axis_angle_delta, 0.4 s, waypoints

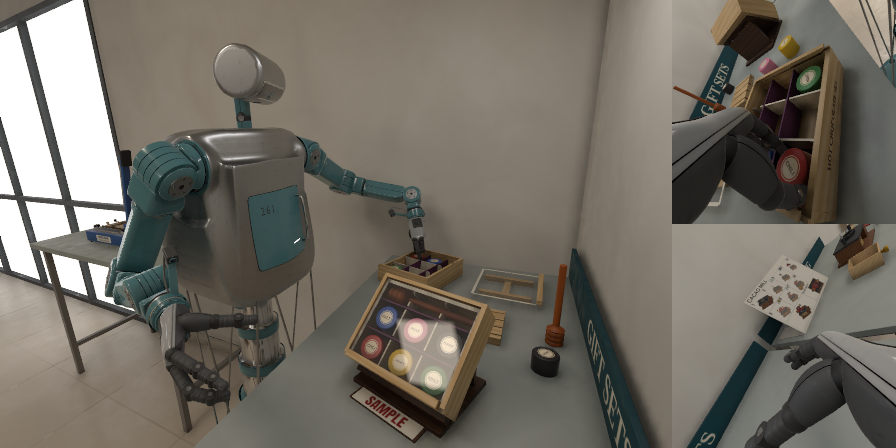R 349 -387 208, 90 41 -17, 35 -90 -27, 96, tips 15 -12 123, 21 106 124, 4 106 125. L 352 486 50, 7 9 -99, -47 88 5, 29, tips 15 -16 124, 15 -76 126, 6 -44 64. Base. Camera 694 -676 499, -49 83 -26, 87 50 -5

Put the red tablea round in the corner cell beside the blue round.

right position: 0.0 0.0 0.0
left position: 0.0 0.0 0.1; gripper: 2.6; thumb: -0.1 0.0 0.0; index: 0.0 0.0 0.0; middle: 0.0 0.0 0.0
